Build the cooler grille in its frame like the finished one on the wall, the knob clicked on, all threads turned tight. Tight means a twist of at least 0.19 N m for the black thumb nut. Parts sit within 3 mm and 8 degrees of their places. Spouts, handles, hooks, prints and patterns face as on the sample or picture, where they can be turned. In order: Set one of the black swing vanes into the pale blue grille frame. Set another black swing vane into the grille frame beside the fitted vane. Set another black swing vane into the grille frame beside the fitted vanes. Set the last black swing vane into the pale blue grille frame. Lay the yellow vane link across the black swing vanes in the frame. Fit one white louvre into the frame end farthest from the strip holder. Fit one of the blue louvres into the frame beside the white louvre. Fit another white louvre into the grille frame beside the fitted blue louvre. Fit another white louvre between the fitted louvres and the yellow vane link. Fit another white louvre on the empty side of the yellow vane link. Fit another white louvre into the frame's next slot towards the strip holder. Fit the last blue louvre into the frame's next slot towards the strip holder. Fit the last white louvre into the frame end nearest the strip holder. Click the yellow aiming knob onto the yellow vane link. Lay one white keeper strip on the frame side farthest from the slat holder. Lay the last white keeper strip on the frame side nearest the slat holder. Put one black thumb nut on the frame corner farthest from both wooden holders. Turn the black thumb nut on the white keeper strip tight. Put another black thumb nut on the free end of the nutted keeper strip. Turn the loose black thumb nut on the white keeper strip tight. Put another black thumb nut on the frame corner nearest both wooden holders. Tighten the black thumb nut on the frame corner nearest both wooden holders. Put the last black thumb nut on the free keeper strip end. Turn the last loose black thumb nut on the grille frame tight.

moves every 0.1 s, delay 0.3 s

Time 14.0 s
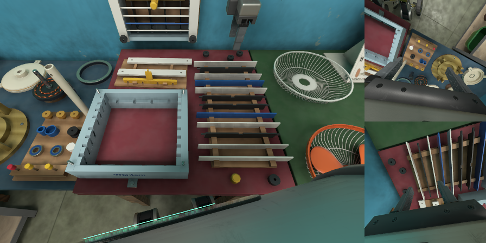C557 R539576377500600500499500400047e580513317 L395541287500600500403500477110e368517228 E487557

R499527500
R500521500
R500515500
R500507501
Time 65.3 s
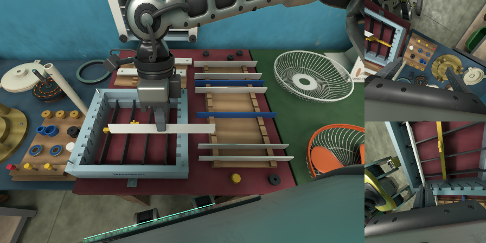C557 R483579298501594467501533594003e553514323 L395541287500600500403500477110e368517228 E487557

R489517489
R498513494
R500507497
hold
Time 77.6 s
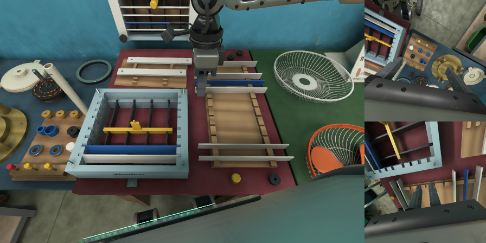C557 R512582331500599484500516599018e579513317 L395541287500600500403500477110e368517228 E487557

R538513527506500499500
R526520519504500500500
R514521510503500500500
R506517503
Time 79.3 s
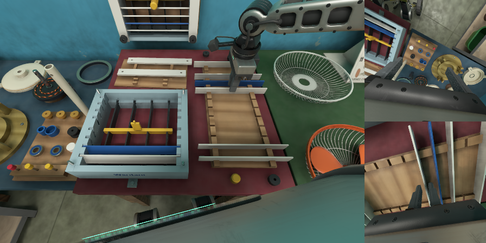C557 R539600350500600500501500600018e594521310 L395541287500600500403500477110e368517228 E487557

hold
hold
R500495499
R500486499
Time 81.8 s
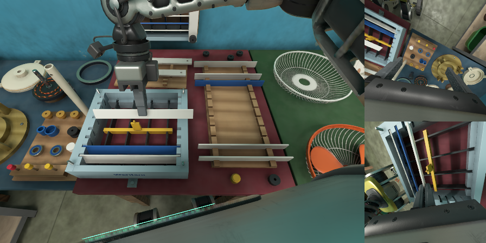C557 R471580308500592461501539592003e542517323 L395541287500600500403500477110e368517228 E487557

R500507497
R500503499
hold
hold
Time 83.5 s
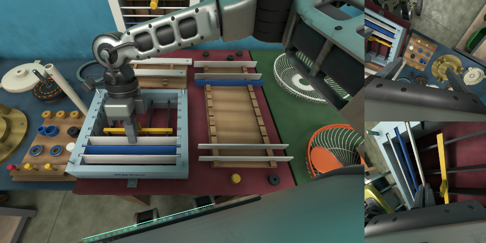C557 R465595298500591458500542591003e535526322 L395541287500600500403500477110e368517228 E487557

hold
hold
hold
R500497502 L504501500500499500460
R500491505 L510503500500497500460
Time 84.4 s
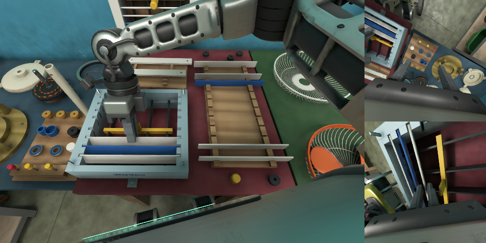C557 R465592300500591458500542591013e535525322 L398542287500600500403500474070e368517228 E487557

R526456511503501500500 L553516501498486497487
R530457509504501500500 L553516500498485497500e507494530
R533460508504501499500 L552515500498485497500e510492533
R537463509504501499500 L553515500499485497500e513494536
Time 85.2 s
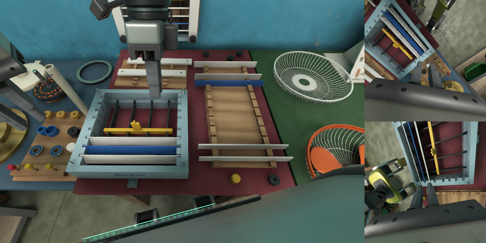C557 R486559309499594466503534594013e556505321 L439555287507600496421504439018e374514250 E487557

R550485512506502499500 L552515501498485497500
R551490512506502499500e545500479 L553515501499485497500
R552493512506502499500e544502476 L553515501499485497500
R552494512506502499500e542505474 L553516501498485497500
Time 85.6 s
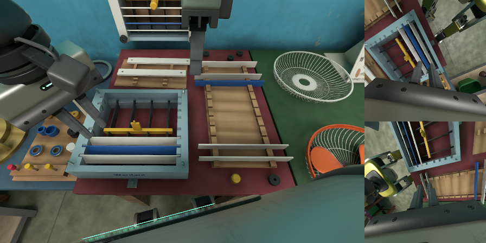C557 R506549314499597475507525596013e575501316 L461562288512599495436504423018e384512268 E487557

R552495512506502499500 L553516502498485497500
R552495512507502499500 L552516502498485498500
R552495512507503499500 L552515501499485498500
R552494512507503499500 L552515501499485497500e547502518
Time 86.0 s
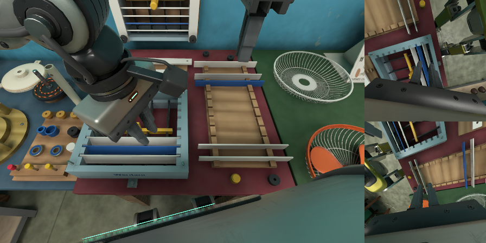C557 R528546319499599483510517598013e594502306 L484568288516599495454503411018e400513284 E487557

R551495512506502499500 L553515502499485497500e547505515
R547495511506502499500 L552516503499485497500e547509512
R538496509505502499500 L551519502498486497500e547511508
R526497506503501499500 L548523502498486497500e546513504
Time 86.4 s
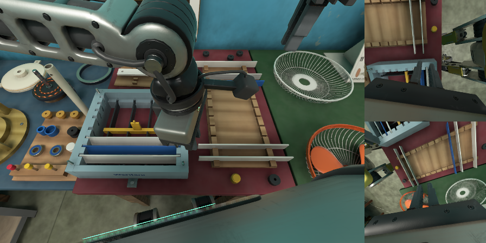C557 R550543324499600493514507599013e609508293 L506575288520598497474502403018e421514295 E487557

R515498504 L539525502499489498500e536517502
L525526502500493498500e525515500
L513524502500496499500e513513500
L504519502
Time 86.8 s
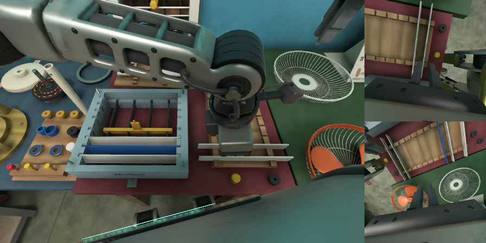C557 R565542327500600499516501599013e616513284 L527583288524597499494500400018e441519298 E487557

L500510501
L499505500
hold
hold
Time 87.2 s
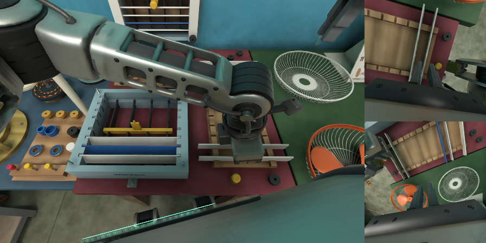C557 R566542327500600499516501599013e616513283 L532592289525597499499499400018e449524298 E487557

L500505500
L500511500
L500517500
L500519500
L500516500
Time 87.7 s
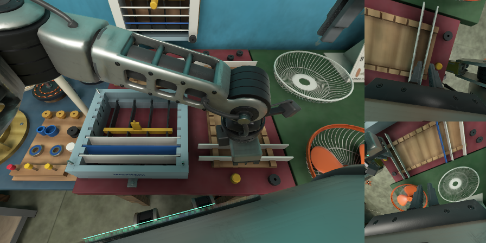C557 R565542327500600499516501599013e616513283 L532594289525597500499500400018e449526298 E487557

L500511500501500500482
hold
hold
hold
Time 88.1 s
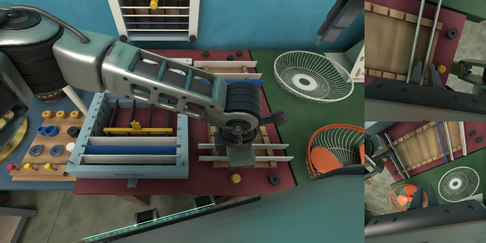C557 R565542327500600499516501599013e616513283 L532601289525597499499500400018e449529298 E487557

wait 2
L500494500
L499485500
L498472501
L496463502499500500500
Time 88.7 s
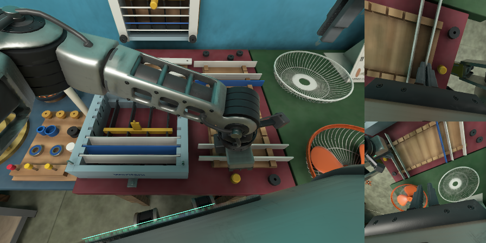C557 R565542327500600499516501599013e616513283 L532602289525597500499500400003e450530298 E487557

L485460504497500500500
L472463508495500500500
L461473512493500500500
L455485514492500500500
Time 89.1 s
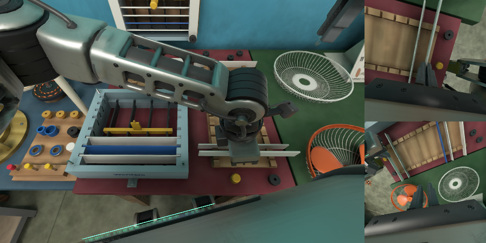C557 R565542327500600499516501599013e616513283 L531592289525597500499500400003e447524298 E487557

L451494515491500500500
L450499515491500500500
L450501515491500500500
L450500515491500501500
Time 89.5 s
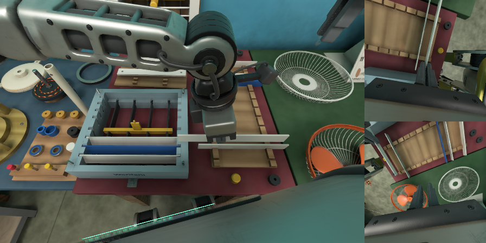C557 R565542327500600499516501599013e616513283 L516580294525596491499491400003e431521297 E487557

L450500516492500501500
L451500516492500501500
L450500515491500500500
L450500515491500500500
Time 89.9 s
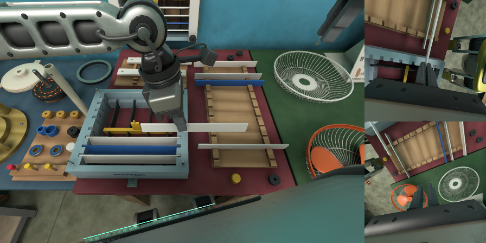C557 R565542327500600499516501599013e616513283 L495579300525594479499478402003e412524292 E487557

L452501514492500500500
L456501513493500501500
L467505508494500501500
L480508503e495501496
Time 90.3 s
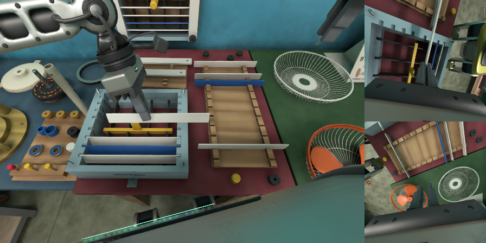C557 R565542327500600499516501599013e616513283 L474579307525591467500466406003e400526285 E487557

L491508499e497499498
Re501500499 L497505499500500500500
hold
hold
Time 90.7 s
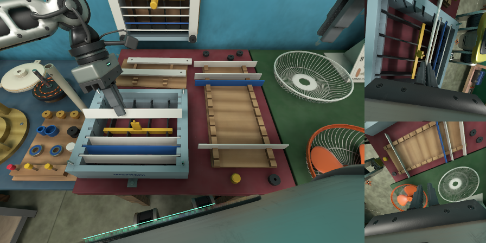C557 R565542327500600499516501599013e616513283 L460581310525588459500458409003e395528281 E487557

hold
hold
L501503498
L502507496
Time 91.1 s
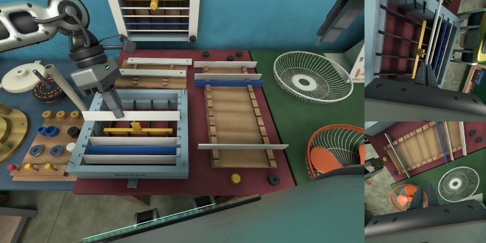C557 R565542327500600499516501599013e616513283 L459583310525588459500458409003e395527281 E487557

L501512494499501500500
L501514493
L500516493500500500500
L500515493
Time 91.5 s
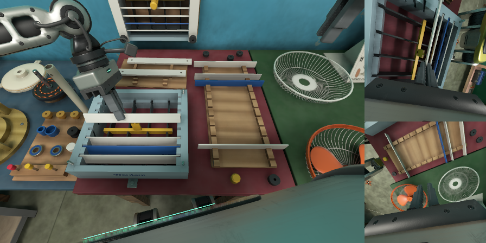C557 R565542327500600499516501599013e616513283 L459585309525588459500458409003e395528281 E487557

L500514493
L500512494
L499510496
L500507497
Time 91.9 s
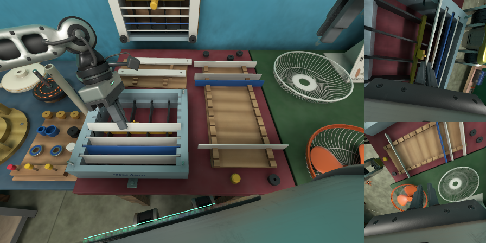C557 R565542327500600499516501599013e616513283 L459591306525588459499458409003e394531280 E487557

L500504498
hold
hold
L500500500500500500510
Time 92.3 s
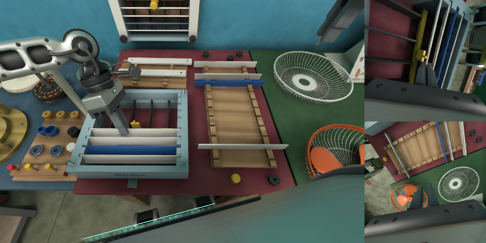C557 R565542327500600499516501599013e616513283 L459595304525588459499458409003e393533279 E487557

hold
hold
hold
R498503498500500500505 L500496502
R494507495500500499500 L500490505
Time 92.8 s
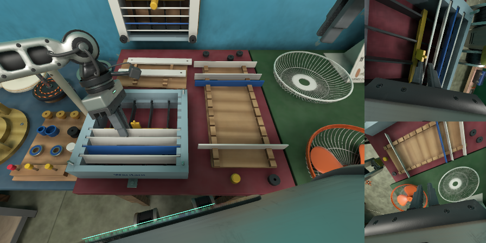C557 R565542327500600499516501599013e616513283 L459595304524588459499458409013e393533279 E487557

R488515490500499497500 L499479508
R481524483500497496500 L497467511
R475531477500496495500 L491456509502499501500
R472535474500496494500 L486451503503499503500
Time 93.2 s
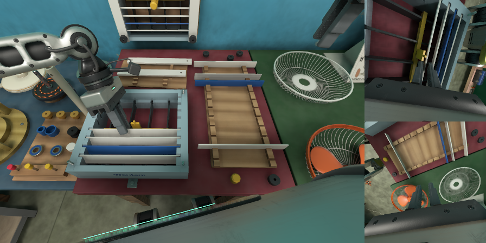C557 R564544326501600499516500599018e616513283 L459592306524588459499458409013e393532280 E487557

R471536473499496494500 L480450497503498503500
R471537474499496494500e482492524 L475452493504498503500
R470537474499496494500e476491530 L470456490505498504500
R470536474500496494500e468497536 L466460488506498505500
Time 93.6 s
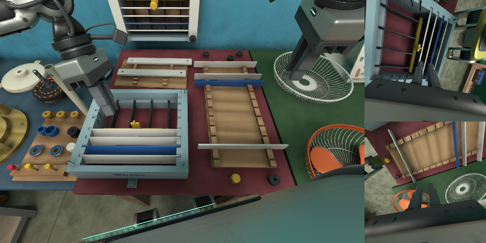C557 R553557316509600500510499599018e614514287 L455574308523590462501461408013e392524279 E487557

R472538475499496494500e464502538 L462465486507497505500
R474540476499496495500 L457471484507496506500
R479539481500497496500 L453477483508496506500
R486535487500498498500 L451483483508497506500
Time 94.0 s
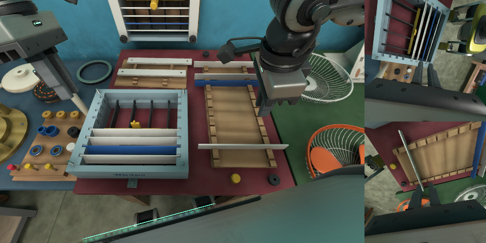C557 R540573305519598500504500600018e604511300 L442555304519594471507469405013e384515269 E487557

R493528494500499499500 L449487482509497507500
R497520498 L448490481509496508500e485501454
R499511499 L450491482509496507500
R500504500 L453492483508496506500
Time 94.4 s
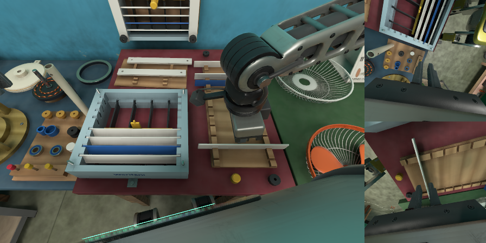C557 R533589298524597500500500600018e588516313 L421546297512598483514482403013e375512252 E487557

L461493486506497505500
L473495491504498504500
L485498495502499503500
L494499498
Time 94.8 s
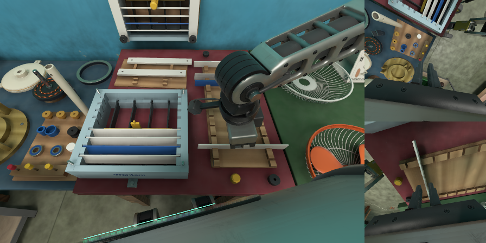C557 R532593298525597500500500600018e586519315 L401542289503600497521496402013e369514233 E487557

hold
hold
hold
R500505500
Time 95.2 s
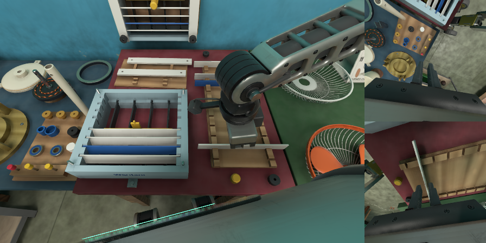C557 R532593298524597500500500600018e586519315 L395541287500600499523500403013e368516227 E487557

R500511500500501500500
R500518500
R499520500
R500516500
R500510500500500500482
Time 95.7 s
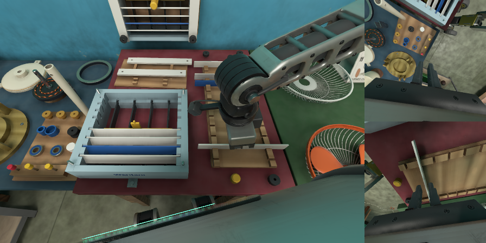C557 R532595298525597500501500600018e586521315 L395541287500600499523499403013e368516227 E487557

R500505499
hold
hold
R500495500
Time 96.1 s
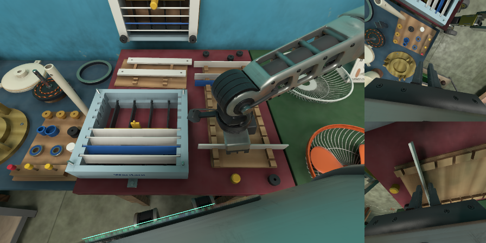C557 R532602298525597500501500600003e585525316 L395541287500600499523499403013e368516227 E487557

R500486500
R498471501e502482498
R494460502499500500500e500474498 L500500500
R483458505497500500500
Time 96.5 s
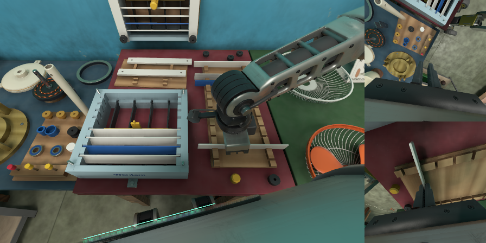C557 R532601298525597500501500600003e585524316 L395541287500600499523499403013e368516227 E487557

R471463509494500499500
R459475513493500499500 L500500501501500500500
R452487515492500500500
R449496516491500501500 L500500500
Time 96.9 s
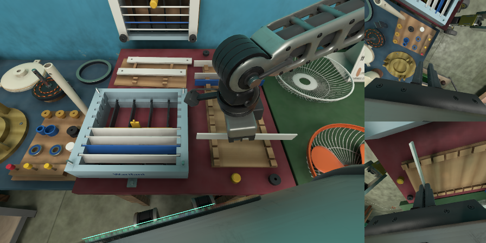C557 R529586299524597498501502600003e584515315 L395540287500600499523499403013e368515228 E487557

R448499517491500501500
R449500516492500500500
R449501516492500500500
R449501517492500501500
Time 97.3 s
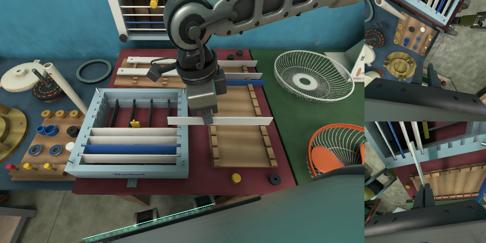C557 R510579305525596486501514599003e567513321 L395540287500600500523500403013e368515227 E487557

R449501517492500501500
R450500517492500501500
R451501516492500500500
R455504513493500500500
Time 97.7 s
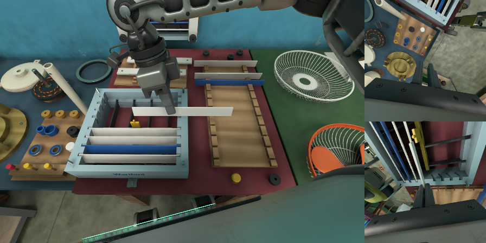C557 R488579312525593474501527596003e546517323 L395540287500600500523500403013e368515227 E487557

R460508510494500500500
R471513505496500500500
R484517498498500500500
R494517496
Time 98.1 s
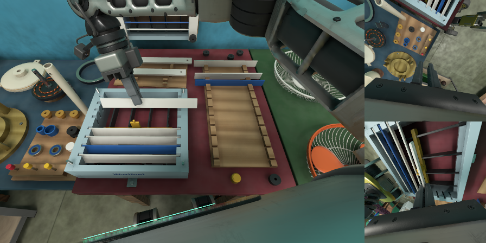C557 R467579318525589462501539592003e523522318 L395540287500600500523500403013e368515227 E487557

R499511497
R500505499
hold
hold
